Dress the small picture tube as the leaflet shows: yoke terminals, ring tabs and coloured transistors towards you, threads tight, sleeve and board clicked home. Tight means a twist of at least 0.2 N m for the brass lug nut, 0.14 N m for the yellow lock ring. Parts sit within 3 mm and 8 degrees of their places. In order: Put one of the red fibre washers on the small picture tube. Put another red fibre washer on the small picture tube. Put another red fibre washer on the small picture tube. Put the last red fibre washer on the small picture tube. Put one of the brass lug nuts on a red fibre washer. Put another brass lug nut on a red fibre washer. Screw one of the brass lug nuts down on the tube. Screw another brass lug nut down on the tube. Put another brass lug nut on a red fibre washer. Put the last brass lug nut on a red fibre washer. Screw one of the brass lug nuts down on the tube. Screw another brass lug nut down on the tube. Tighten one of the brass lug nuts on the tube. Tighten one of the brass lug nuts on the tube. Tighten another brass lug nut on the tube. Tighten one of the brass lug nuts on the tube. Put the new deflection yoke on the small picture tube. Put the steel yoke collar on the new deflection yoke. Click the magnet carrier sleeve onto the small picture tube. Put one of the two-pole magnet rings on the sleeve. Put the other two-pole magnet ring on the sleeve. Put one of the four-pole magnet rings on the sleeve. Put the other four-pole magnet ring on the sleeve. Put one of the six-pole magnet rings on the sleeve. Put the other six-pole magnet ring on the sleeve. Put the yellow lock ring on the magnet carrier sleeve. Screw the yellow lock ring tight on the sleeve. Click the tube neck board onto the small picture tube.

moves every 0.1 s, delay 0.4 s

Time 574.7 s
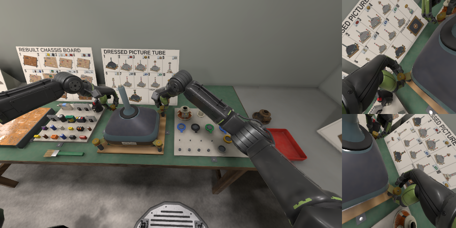C548 R489618366500600500436500576030t515525624i524569626m507569625r490540566l479539560e564591304 L427617368500600500453500412017t516472624i524440625m506439625r490460558l479460553e380558280 E502547

L501498499500512500500
L502498498500514500500r500499499
L502498498500514500500t500478493i498511496m500510495
L502498498500513500500t499475491i498513495m500511494r500499499
L501498498500513500500t499472490i498514495m500512494
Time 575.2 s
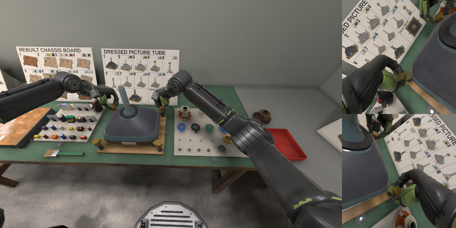C548 R489618366500600500436500576030t515525624i524569626m507569625r490540566l479539560e564591304 L427617368500600500448500414018t516472624i524440625m506439625r490458557l478459551e381558280 E502547

L501498499500514500500t498471489i498514495m500513494
L501498499500514501500t497472489
L501498499501513501500m499513494
L502498499500511500500
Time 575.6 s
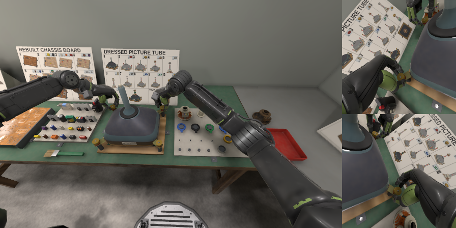C548 R490618366500600500436500576030t515525624i524569626m507569625r490540566l479539560e564591304 L427617368501600500432500426017t518472624i524440625m506440625r490457556l478458551e382560282 E502547

L502498499500508500500
L502498499500506500500t495472489
L502498499500505500500
L502498499500504500500t494472489
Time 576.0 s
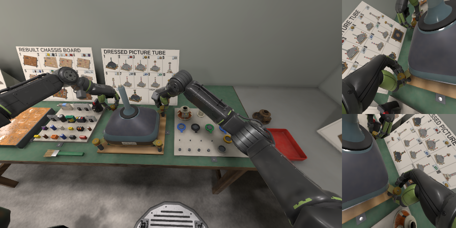C548 R490618366500600500436500576030t515525624i524569626m507569625r490540566l479539560e564591304 L427617368500600500419500441016t520471624i524441625m506440625r490457556l478458551e384562284 E502547

L502498499500504500500
L502498498500505500500
L502498498500505500500t493472489
L502498499500505500500
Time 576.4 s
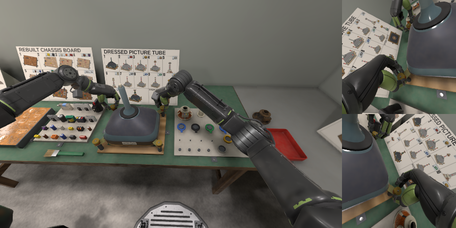C548 R490618366500600500436500576030t515525624i524569626m507569625r490540566l479539560e564591304 L427617368500600500414500450015t520471624i524441625m505441625r490457556l478458551e385562286 E502547

L502498498500505500500e504498505
L502498498500505501500
L502498498500505501500t492472489i497514494m501511495
L502498498500505500500
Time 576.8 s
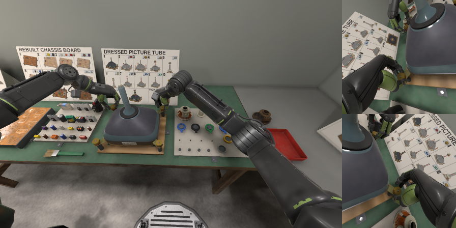C548 R490618366500600500436500576030t515525624i524569626m507569625r490540566l479539560e564591304 L427617368501600500411501455015t519471624i524440625m505441625r490457556l478458551e386563287 E502547

L501498499500500500500
hold
Lt491472488m500510495
hold
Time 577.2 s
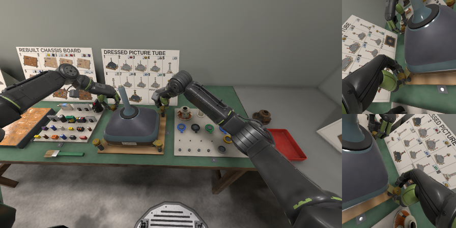C548 R490618366500600500436500576030t515525624i524569626m507569625r490540566l479539560e564591304 L427618368500600500408500461015t519471624i524440625m505442625r490457556l478458551e387563288 E502547

hold
R501492499 Lt497476491i497513495m500509496
R501484499 Lt496488497i499506498m500504498
R501478498 Lt500501500i500499500m500499500
R501475498 Lt500502500i500497500m500497500
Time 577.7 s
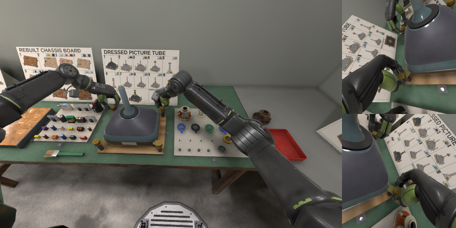C548 R490618366500600500436500576030t515525624i524569626m507569625r490540566l479539560e564591304 L426618368500600500408500461016t517471624i524440625m506441625r490457556l478458551e387563289 E502547

R501477499 Lt500504500i500496500m500495500
R500481499 Lt498505500i500493500m500491500r500502502l500501501
R501488499 L500492499t497504500r500502506l501502505
R501492499 L500485499t498500500i499496500m500495500r500500505l500501504
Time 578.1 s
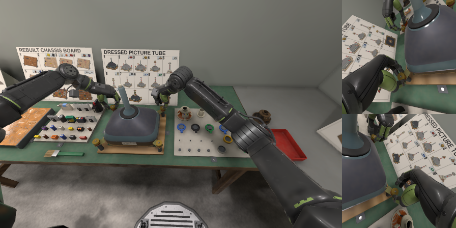C548 R490613366500600500436500576030t515524624i524569626m507569625r490540566l479539560e564589305 L427618368500600500408500461018t518473624i525439625m506441625r490457556l478458551e387563289 E502547

R501496499 L500479499t499498500m501499500r500501503l500501503
L501476498r500500502l500500502
L501477498r500500502
L501482499r500500502l501500502
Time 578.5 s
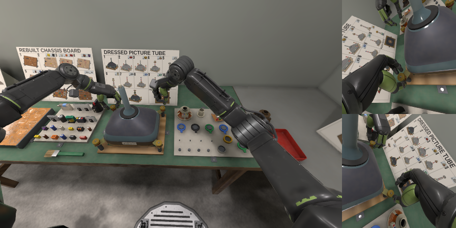C548 R489605366500600500436500577030t515524624i524569626m507569625r490540566l479539560e563585307 L427616368500600500408500461031t517478624i525432625m506432625r490459558l478460552e387562289 E502547

L501488499t499499500r500500502
L501492499r500500502l500500502
L501495499r500500502l500500502
hold
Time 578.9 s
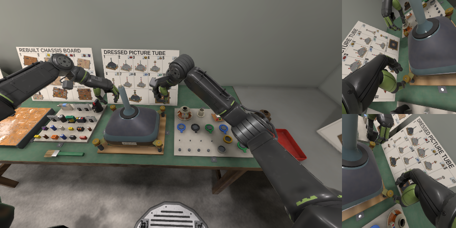C548 R489604366500600500436500577030t515524624i524569626m507569625r490540566l479539560e563584307 L426607368500600500408500461030t516476624i524431625m507431625r490459562l478460556e387559288 E502547

Lr500501501
hold
hold
hold
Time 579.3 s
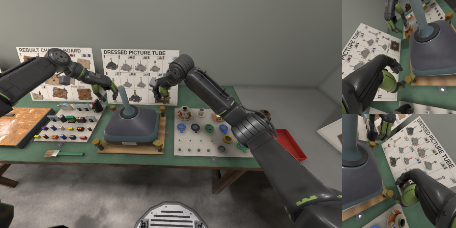C548 R489604366500600500436500577030t515524624i524569626m507569625r490540566l479539560e563584307 L426604368500600500408500461029t515475624i524431625m507431625r490459565l478460559e387558289 E502547

Rt500499500i499502500
Rt500492502i498511502m499491494
Rt500479502i497524502m498478477
Rt500469499i494529499m499477462
Rt501472497i493525496m499487461
Rm501495473
Ri498506498m501499491
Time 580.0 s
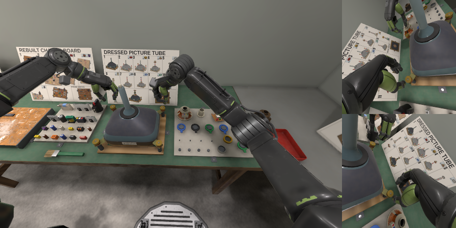C548 R489604366500600500436500577035t515520626i523576627m506563622r490540566l479539560e563584307 L426604368500600500408500461029t515475624i524431625m507431625r490460566l478460559e387558289 E502547

Ri499502499m501499495
Rm500500497
R502499499500501501500t500504501i499496501 L500498495500499500500t500506500i500494500m500494500
R505499499499503502500i499492501 L497497487500498500500
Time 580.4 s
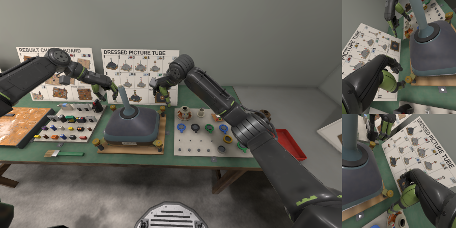C548 R489604366500600500436500577070t515489623i516604625m506544578r490540566l479539560e563584307 L426604368500600500408500461029t515475624i524431625m507431625r490460566l478460559e387558289 E502547

R508499499499506504500t500508501 L494495477500497500500
R510500500498509506500t500509502i500491502m500500499l500500499 L491493469500495500500e478495470
R512501500497511508500t499504500i500499500m501500500l500501500 L489492461500494500500e475494462
R514501500497512509500i500501500m501500500 L487491454500493500500e475496454
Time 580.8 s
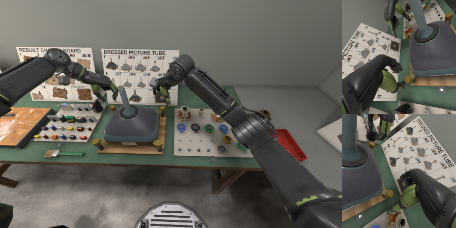C548 R490604366499600500437500577068t516490624i515603624m506544575r490540566l479539560e563584307 L426604366500600500408500460035t515478624i524428625m507428625r490460566l478460559e386558288 E502547

R516502500497514510500m500500501 L485491449500493500500e477498449
R516502500497514510500m499500500 L484489448500492500500
R516502500497514511500t500499500 L485490448500492500500
R516502501496515511500 L485490448499492500500
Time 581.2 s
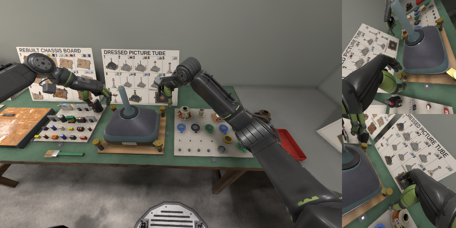C548 R494605366489599497448497586056t515498625i515595626m506544574r490540566l478539559e566588305 L422601352500600500412500453041t515481624i524425625m507425625r490460566l478460559e377556275 E502547

R516503500496515510500 L485490449499493500500
R515503500496514510500 L485490452499493500500
R515502500497514510500 L487492458499493500500
R515502500497515510500 L490493466500495500500
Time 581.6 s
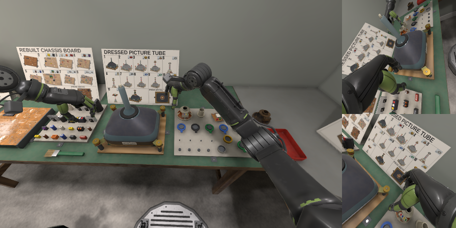C547 R500606367473596496469495595059t515497624i515597625m506544574r490540566l478540560e572594301 L415597330499600501418500443041t515481624i524425625m507425625r490460566l478460559e369556252 E502547

R518504500497513509500 L493495474499497500500
R523506500497509507500 L495496482499497500500
R527508501498505504500 L497497489
R527509501 L499498494
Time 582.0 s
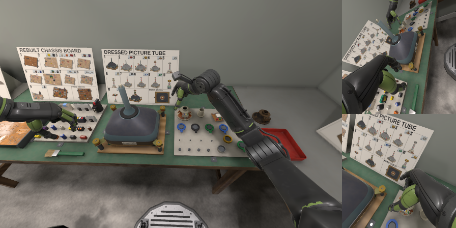C547 R505607367458591499491497600059t515496624i515597625m506544574r490540566l478540560e576600297 L409594311499600501425500434041t515481624i524425625m507425625r490460566l478460559e367556229 E502547

R521511501 L500498497
R512510501e510501493
R506508500 L500499499e499503500
R503505500
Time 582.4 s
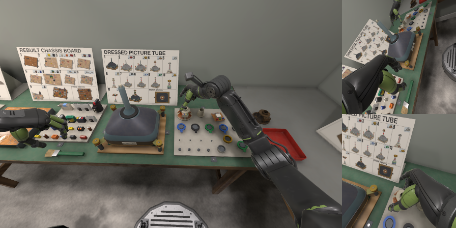C547 R515610368450587501503500600059t515496624i515597625m506544574r490540566l478540560e581604292 L406593304499600500427500432041t515481624i524425625m507425625r490460566l478460559e369556219 E502547

hold
hold
hold
hold
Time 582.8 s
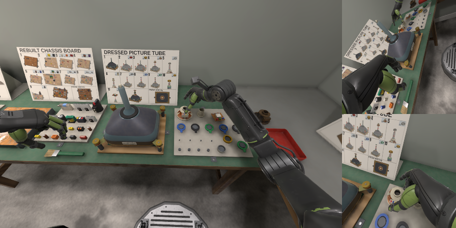C547 R519614368450587501503500600059t515496624i515597625m506544574r490540566l478540560e585605289 L406592303499600500427499432041t515481624i524425625m507425625r490460566l478460559e369556218 E502547

hold
hold
hold
hold
L501500500
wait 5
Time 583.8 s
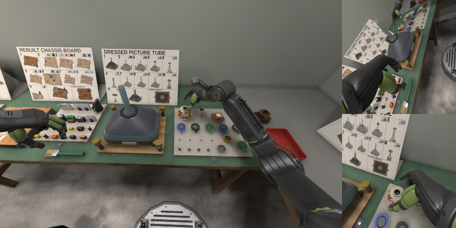C547 R520614368450587501503500600059t515496624i515597625m506544574r490540566l478540560e585605288 L406592304499600500427499432041t515481624i524425625m507425625r490460566l478460559e369556218 E502547

hold
R501506500
R502514501
R502519501
R502519501
R501516500
R501511500
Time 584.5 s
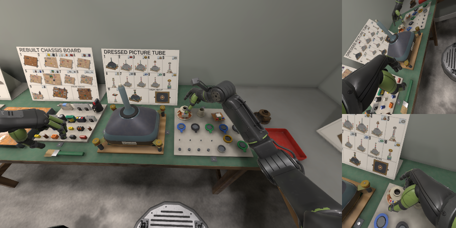C547 R520617368450587501503500600059t515496624i515597625m506544574r490540566l478540560e585607287 L406592304499600500427499432041t515481624i524425625m507425625r490460566l478460559e369556218 E502547

R501506500
R501504499t500505500i500495500
hold
R501500500i500496500
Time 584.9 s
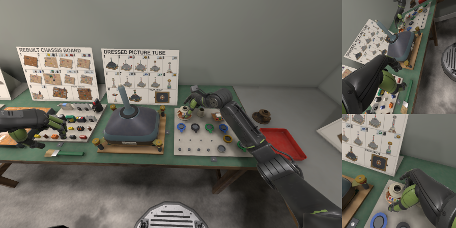C547 R520624369450587501503500600059t515496624i515597625m506544574r490540566l478540560e585609285 L406592304499600500427499432041t515481624i524425625m507425625r490460566l478460559e369556218 E502547

R501500500t500504500i500496500
Rt500504500i500496500
Rt500504500i500496500
Rt500504500i500496500
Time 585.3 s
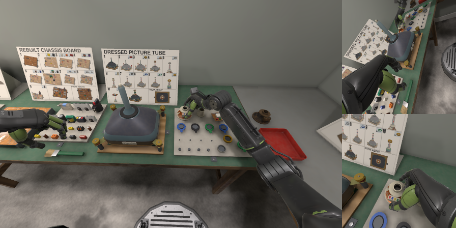C547 R520625369450587501503500600052t515501625i515592626m506544574r490540566l478540560e585610285 L406592304499600500427499432041t515481624i524425625m507425625r490460566l478460559e369556218 E502547

Rt500504500i500496500
Rt501500500i500496500
Rt500499500i500496500
Ri500495500
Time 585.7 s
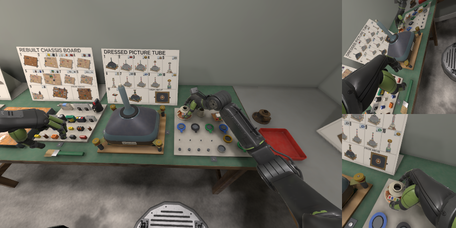C547 R520626369450587501503500600046t515505625i515588626m506544574r490540566l478540560e585610285 L406592304499600500427499432041t515481624i524425625m507425625r490460566l478460559e369556218 E502547

Ri500495500
Rt500506500i500495500
Rt501520499i502483498m501500497r500501498l501500498
Rt502533495i503471493r500500497
Rt502535494i504467491m500500497l501500497
Rt502537493i504465490m500500497r500500497
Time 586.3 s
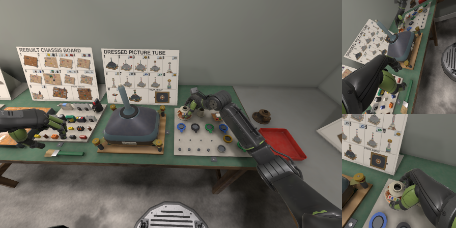C547 R520626369450587501503500600043t515505624i515581626m506544574r490540566l478540560e585610285 L406592304499600500427499432041t515481624i524425625m507425625r490460566l478460559e369556218 E502547

Rm500500497r500500497l500500498
Rm500500497r500500497l500500498
Rm500500497r500500497l500500498
hold
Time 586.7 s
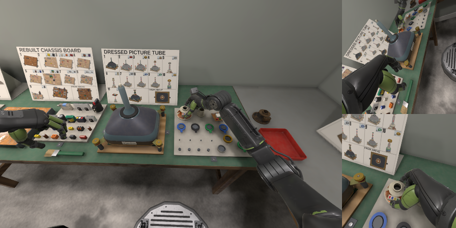C547 R520626369450587501503500600038t515508624i515579625m506544571r490540563l479540557e585610285 L406592304499600500427499432041t515481624i524425625m507425625r490460566l478460559e369556218 E502547

Rm500500497r500501497l500501498
R501497500
R501491499m500500497l500501498
R500482499m500501498r499501499l500501498
R500472499
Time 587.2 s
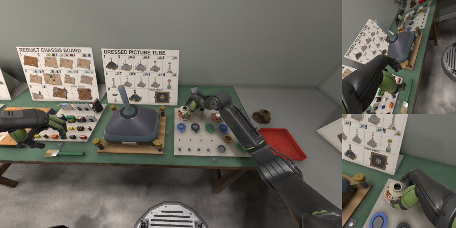C547 R520626369450587501503501600038t515508625i514579625m506544567r490540559l479540554e585610285 L406592304499600500427499432041t515481624i524425625m507425625r490460566l478460559e369556218 E502547

R499464498
R495456496t504537492r500501499
R491452493
R486450489
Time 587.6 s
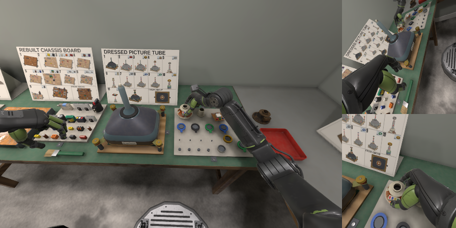C547 R520621369450587501503500600038t514508625i514579625m506544563r490541557l478541552e585608286 L406592304499600500427499432041t515481624i524425625m507425625r490460566l478460559e369556218 E502547

R482451487
R480452486
R479453486
R480453485e484473519
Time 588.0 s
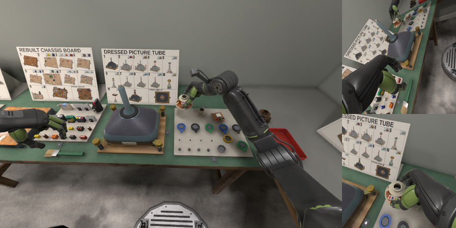C547 R517602367450587501503500600038t514509625i514579625m506545563r490542556l478542551e584602292 L406592304499600500427499432041t515481624i524425625m507425625r490460566l478460559e369556218 E502547

R480452485e485469518
R478454485e489462518
R475456483e491456517
R472461480e493454514
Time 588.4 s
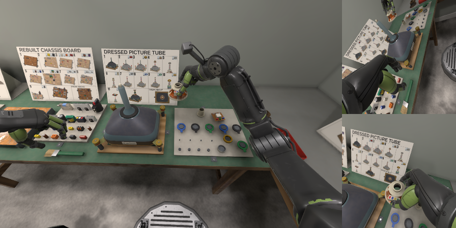C547 R508582361450587501503500600038t514509624i514579625m506545563r490542556l478542551e577593300 L406593304499600500427499432041t515481624i524425625m507425625r490460566l478460559e369556218 E502547

R467466477501500501500e492453511
R466476477e490457508
R467484478e488465505
R472492481e488473503 Le501501500
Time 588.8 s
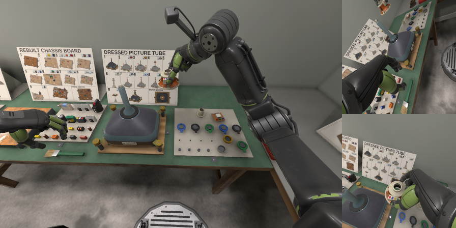C547 R497564354450587501503500600038t514509624i514579625m506545563r490542556l478542551e572578308 L406593304499600500427499432041t515481624i524425625m507425625r490460566l478460559e369556218 E502547

R478495484e492477501
R486499489e493486501 Le499503500
R491498492500500500500e495488500
R495498495e498490500 Le499497499
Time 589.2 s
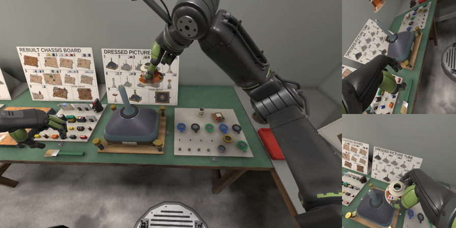C547 R482555345450587502503499600038t514509624i514579625m506545563r490542556l478542551e569560312 L406593304499600500427499432041t515481624i524425625m507425625r490460566l478460559e369557218 E502547

R498499497e499494500
Re499496500
hold
hold
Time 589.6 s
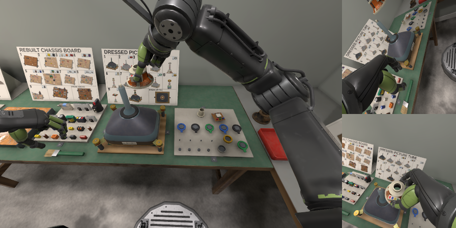C547 R476554341450587502503500600038t514509624i514579625m506545563r490542556l478542551e566552312 L406593304499600500427499432041t515481624i524425625m507425625r490460566l478460559e369557218 E502547

hold
hold
R494499500500500501500
R486499500499500501500
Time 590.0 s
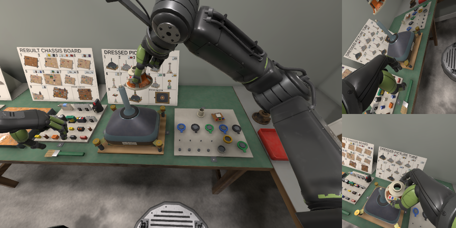C547 R475555341450587502503500600038t514509624i514579625m506545563r490542556l478542551e566551312 L406593304499600500427499432041t515481624i524425625m507425625r490460566l478460559e369557218 E502547

R478500501499501502500
R473500501499501502500
R473501501499501502500
R478502501499501502500
R487506500e489500500
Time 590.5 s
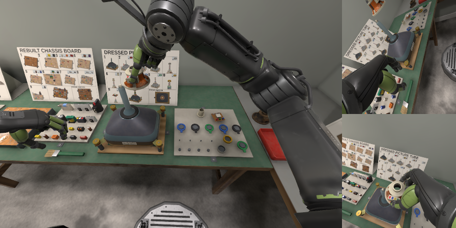C547 R472555341450586501504500600038t514509624i514579625m506545563r490542556l478542551e563551312 L406593304499600500427499432041t515481624i524425625m507425625r490460566l478460559e369557218 E502547

R494510499
R499512500
R501514499
R501516499
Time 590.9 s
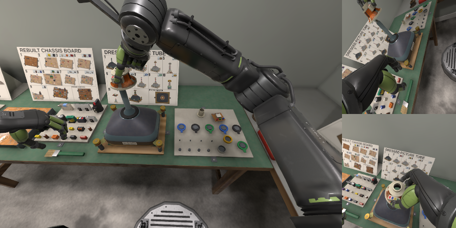C547 R461556342447585501505502600038t514509624i514579625m506545563r490542556l478542551e554550312 L406593304499600500427499432041t515481624i524425625m507425625r490460566l478460559e370557218 E502547

R501521500
R501529500
R501535499
R501536499e505520499
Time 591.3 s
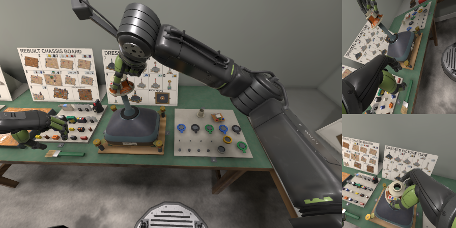C547 R459563342447585501505502600038t514509624i514579625m506545563r490542556l478542551e553554313 L406594304499600500427499432041t515481624i524425625m507425625r490460566l478460559e369557218 E502547

R502533500e505517499
R502526500e503516498
R501518500e501512498
R501511501e501506499
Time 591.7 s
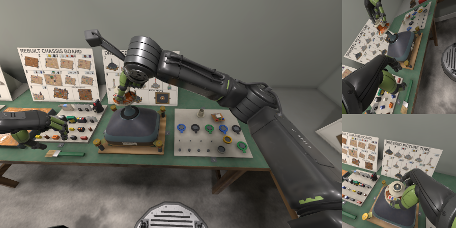C547 R459577342447585501505502600039t514508624i514579625m506545563r490542556l478542551e556564312 L406594304499600500427499432041t515481624i524425625m507425625r490460566l478460559e369557218 E502547

R502507500e500502500
R502502500
hold
hold
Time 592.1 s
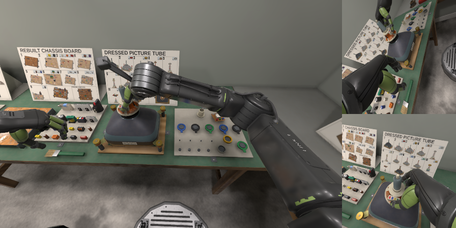C547 R459587342447585501505502600039t514508624i514579625m506545563r490542556l478542551e557569312 L406593304499600500427499432041t515481624i524425625m507425625r490460566l478460559e369557218 E502547

R501499501
R501501501
R501503500
R502504500
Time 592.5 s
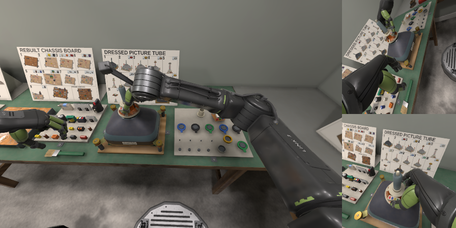C547 R459589342447585501505502600039t514508624i514579625m506545563r490542556l478542551e558569312 L406593304499600500427499432041t515481624i524425625m507425625r490460566l478460559e369557218 E502547

R501504501
R501504501
R501504500
R501499500500500500500
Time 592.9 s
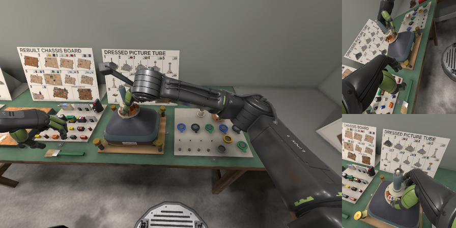C547 R459590342447585501505502600039t514508624i514579625m506545563r490542556l478542551e558569312 L406593304499600500427499432041t515481624i524425625m507425625r490460566l478460559e369557218 E502547

hold
hold
hold
hold
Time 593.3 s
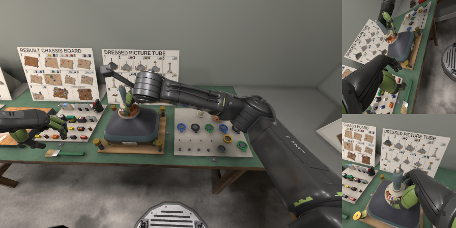C547 R459591342447584501505502600039t515508624i515578625m506545563r490542556l478542551e558570312 L406593304499600500427499432041t515481624i524425625m507425625r490460566l478460559e369557219 E502547

hold
Rt503530495i503473494r500501500
Rt501512500i501489499
Rt500499500i500501500r500499500
Rt500497500i500503500r500499500
Rt500496500i500505500
Rt500493500i500512500m500499504r500498502l501498502
Rt501495500i501510500m500500506r500499506l500498505
Rt501500500i501505500m500500506r500499506l501498505
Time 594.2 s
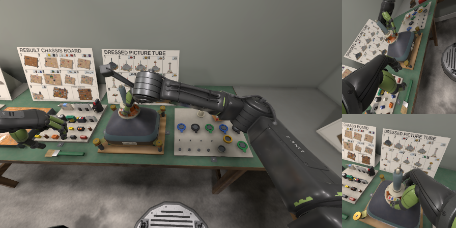C547 R459591342447585501505502600042t514505624i514580625m506545563r490542556l478542551e558570312 L406593304499600500427499432041t515481624i524425625m507425625r490460566l478460559e369557218 E502547

R502499499t500503500m500500506l500499503
R508496499t500504500m500499505r500500502l500500502
R517493499m500499504r500500502l500500502
R527489498r500500502
